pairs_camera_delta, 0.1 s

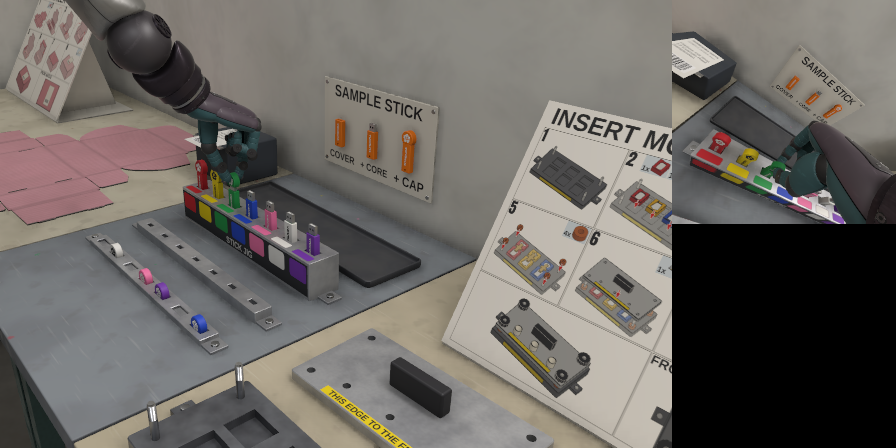R -151 -75 965, 3 89 45, 82 -28 51, 0, tips 15 36 124, 16 55 125, 7 45 63, -10 43 56, -22 42 51. Base. Camera 447, 1 -91 -42

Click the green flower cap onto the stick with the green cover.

position x=+0 y=+9 z=+4 thumb thumb_x=+4 thumb_y=+28 thumb_z=-12 index index_x=+5 index_y=-27 index_z=-13 middle middle_x=+0 middle_y=+0 middle_z=+1 ring ring_x=+0 ring_y=+0 ring_z=+1 little little_x=+1 little_y=-1 little_z=+1 | base forward=+0 left=+0 turn_left=+0.0
